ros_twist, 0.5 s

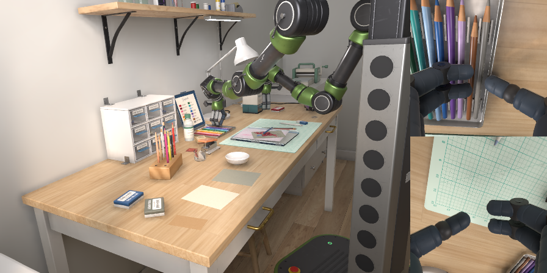R 602 -221 817, 0 0 -100, -71 71 0, 17, tips 0 -18 130, 12 17 131, -12 17 131. L 731 -1 754, 0 0 -100, 32 -95 0, 12, tips 0 15 130, 12 -14 130, -12 -14 130. Base. Camera -530 1089 1188, 75 -59 -28, -63 -77 -6

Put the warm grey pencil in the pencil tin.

right_twist: {linear: {x: 0.000, y: 0.000, z: 0.000}, angular: {x: 0.00, y: 0.00, z: 0.00}}
right_gripper: {position: 0.017}
right_thumb: {thumb_x: 0.000, thumb_y: 0.000, thumb_z: 0.000}
right_index: {index_x: 0.000, index_y: 0.000, index_z: 0.000}
right_middle: {middle_x: 0.000, middle_y: 0.000, middle_z: 0.000}
left_twist: {linear: {x: -0.105, y: 0.005, z: 0.065}, angular: {x: -0.19, y: 0.03, z: -0.29}}
left_gripper: {position: 0.012}
left_thumb: {thumb_x: 0.000, thumb_y: 0.000, thumb_z: 0.000}
left_index: {index_x: 0.000, index_y: 0.000, index_z: 0.000}
left_middle: {middle_x: 0.000, middle_y: 0.000, middle_z: 0.000}
cmd_vel: {linear: {x: 0.000, y: 0.000}, angular: {z: 0.000}}
